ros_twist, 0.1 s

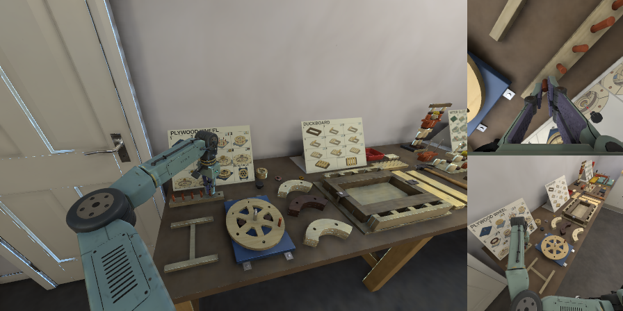R 796 -34 49, 0 0 -100, 76 65 0, 9. Base. Camera 245 -19 534, 85 -19 -49, -21 -98 0

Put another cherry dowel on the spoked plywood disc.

twist: {linear: {x: -0.001, y: -0.005, z: 0.125}, angular: {x: 0.00, y: 0.00, z: 0.00}}
gripper: {position: 0.006}
cmd_vel: {linear: {x: 0.000, y: 0.000}, angular: {z: 0.00}}
